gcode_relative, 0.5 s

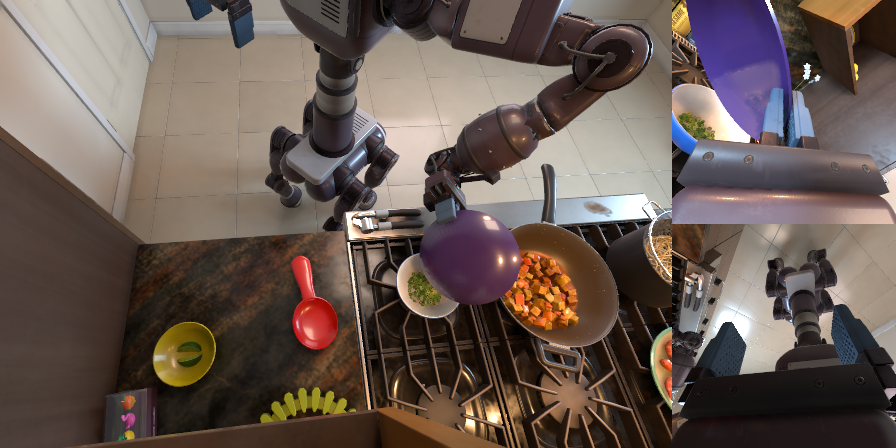R 456 55 428, 0 0 -100, 0 -100 0, 94. L 376 560 210, 84 45 30, 17 -74 65, 7. Camera 777 537 809, -36 -22 -91, -63 77 6

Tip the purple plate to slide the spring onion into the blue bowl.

T2 G91 G1 X7.9 Y-3.4 Z6.6 A1.2 B3.7 C0.0 S0.0
